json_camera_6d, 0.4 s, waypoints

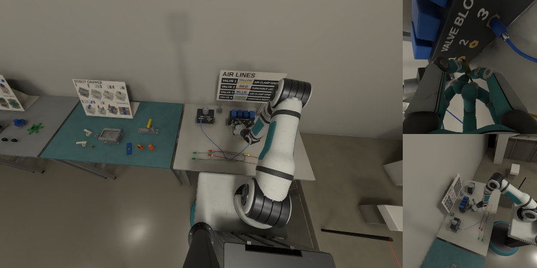R 255 -55 1061, -25 -32 92, -34 91 22, 26, tips 0 -23 144, 9 1 144, -10 -14 110, 13 -19 86, -11 -1 145. Base. Camera 940, 0 -51 -86
{"arm": {"position": [0.255, -0.055, 1.061], "rotation": [0.906, 0.257, 0.336, -0.342, 0.913, 0.223], "gripper": 0.026, "thumb": [0.000, -0.023, 0.144], "index": [0.009, 0.001, 0.144], "middle": [-0.010, -0.014, 0.110], "ring": [0.013, -0.019, 0.086], "little": [-0.011, -0.001, 0.145]}, "base": [0.000, 0.000, 0.000]}

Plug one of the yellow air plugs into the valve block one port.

{"arm": {"position": [0.249, -0.060, 1.069], "rotation": [0.905, 0.253, 0.342, -0.340, 0.913, 0.225], "gripper": 0.029, "thumb": [0.000, -0.023, 0.144], "index": [-0.004, 0.001, 0.136], "middle": [-0.013, -0.018, 0.101], "ring": [0.012, -0.017, 0.094], "little": [0.003, 0.001, 0.136]}, "base": [0.000, 0.000, 0.000]}
